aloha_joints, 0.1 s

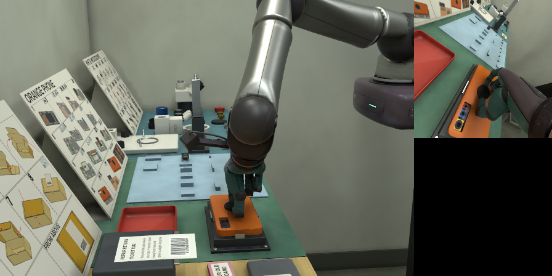R joints -20 76 46 66 113 -94 -16, 495 287 30, 1 -1 -100, -1 -100 1, 18, tips 16 25 104, 18 69 106, 6 45 62, -10 43 56, -22 42 51. Torso joints 719. Base. Camera 589 1148 406, -5 -97 -25, -100 6 -2
[-0.356, 1.331, 0.803, 1.149, 1.979, -1.646, -0.271, 0.18, 0.016, 0.025, 0.104, 0.018, 0.069, 0.106, 0.006, 0.045, 0.062, -0.010, 0.043, 0.056, -0.022, 0.042, 0.051, 0.719, 0.000, 0.000, 0.000]

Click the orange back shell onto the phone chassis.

[-0.350, 1.327, 0.803, 1.163, 1.976, -1.640, -0.281, 0.03, 0.018, 0.033, 0.103, 0.019, 0.057, 0.103, 0.006, 0.045, 0.062, -0.010, 0.043, 0.056, -0.021, 0.041, 0.051, 0.718, 0.000, 0.000, 0.000]
